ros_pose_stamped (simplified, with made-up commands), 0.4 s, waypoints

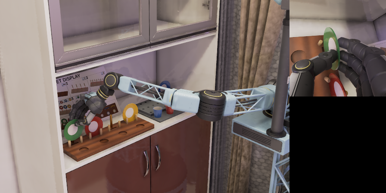R 614 860 140, 42 54 -73, 91 -20 38, 0, tips 0 -11 175, 30 7 177, 0 10 178, -30 8 177. Camera -949 1700 970, 72 -58 -37, -63 -77 -1
pose: {position: {x: 0.6144, y: 0.8599, z: 0.1402}, orientation: {x: -0.683, y: -0.631, z: -0.363, w: 0.060}}
gripper: {position: 0.0000}
thumb: {thumb_x: 0.0000, thumb_y: -0.0107, thumb_z: 0.1751}
index: {index_x: 0.0303, index_y: 0.0071, index_z: 0.1773}
middle: {middle_x: 0.0000, middle_y: 0.0103, middle_z: 0.1782}
ring: {ring_x: -0.0303, ring_y: 0.0080, ring_z: 0.1772}

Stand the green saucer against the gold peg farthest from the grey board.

pose: {position: {x: 0.6148, y: 0.8598, z: 0.1294}, orientation: {x: -0.683, y: -0.631, z: -0.364, w: 0.060}}
thumb: {thumb_x: 0.0000, thumb_y: 0.0077, thumb_z: 0.1654}
index: {index_x: 0.0303, index_y: -0.0011, index_z: 0.1736}
middle: {middle_x: 0.0000, middle_y: -0.0045, middle_z: 0.1720}
ring: {ring_x: -0.0303, ring_y: -0.0002, ring_z: 0.1740}
